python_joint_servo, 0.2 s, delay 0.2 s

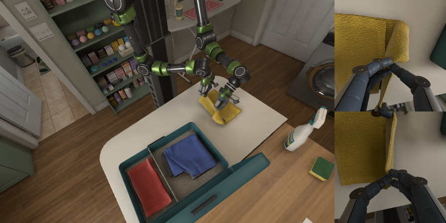R joints -33 -2 104 23 -84 123, 406 10 96, 7 -19 -98, 0 -98 19, 0, tips 0 -6 144, 12 5 147, -12 6 147. L joints -12 16 76 54 -85 100, 533 -3 84, -8 -24 -97, -1 -97 24, 0, tips 0 6 145, 12 -5 146, -12 -5 147. Torso joints 783. Base. Camera 872 -524 895, -53 27 -81, 60 79 -13
right.servo_j([-0.582, -0.028, 1.823, 0.393, -1.460, 2.144])
right.gripper.move(0.000)
right.move_thumb(0.000, -0.006, 0.144)
right.move_index(0.012, 0.005, 0.147)
right.move_middle(-0.012, 0.006, 0.147)
left.servo_j([-0.212, 0.272, 1.320, 0.942, -1.481, 1.751])
left.gripper.move(0.000)
left.move_thumb(0.000, 0.006, 0.145)
left.move_index(0.012, -0.005, 0.146)
left.move_middle(-0.012, -0.005, 0.147)
torso.move(0.783)
base.move(0.000, 0.000, 0.000)

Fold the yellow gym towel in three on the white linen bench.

right.servo_j([-0.678, 0.032, 1.727, 0.325, -1.437, 2.223])
right.move_thumb(0.000, 0.025, 0.123)
right.move_index(0.012, -0.022, 0.131)
right.move_middle(-0.012, -0.022, 0.130)
left.servo_j([-0.134, 0.205, 1.373, 1.012, -1.431, 1.737])
left.move_thumb(0.000, -0.026, 0.123)
left.move_index(0.012, 0.020, 0.131)
left.move_middle(-0.012, 0.023, 0.130)
